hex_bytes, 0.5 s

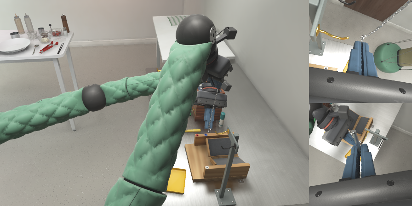R 173 388 616, 40 84 37, 67 0 -74, 4. L 187 608 676, -11 69 -71, -97 -23 -7, 1. Camera 981, -1 60 80, 100 1 0

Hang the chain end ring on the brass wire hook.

80E8A3831800800800FFF8027A580E86F826655FFF
